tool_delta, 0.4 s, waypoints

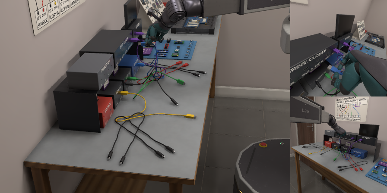R -20 572 1604, -49 87 -10, -11 5 99, 0, tips 20 33 107, 20 54 104, 7 33 70, -8 29 64, -17 31 57. Base. Camera 777, -2 46 89, 100 4 0

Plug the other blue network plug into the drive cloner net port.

R528539486483502529500t500519484i505479481m500500500r500500499l501500501 B500500500
